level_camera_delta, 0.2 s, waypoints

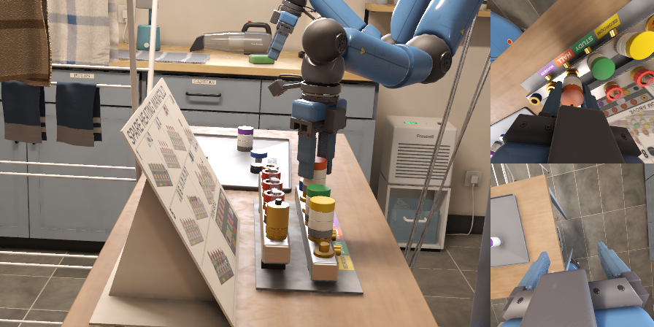R 94 265 2186, -34 94 1, 2 0 100, 94. L 140 353 1267, 0 100 0, -71 0 -70, 39. Base. Camera 1338, 1 27 96, 100 -5 0

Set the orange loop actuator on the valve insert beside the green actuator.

R500500500 L501509500500500500490 B500500500
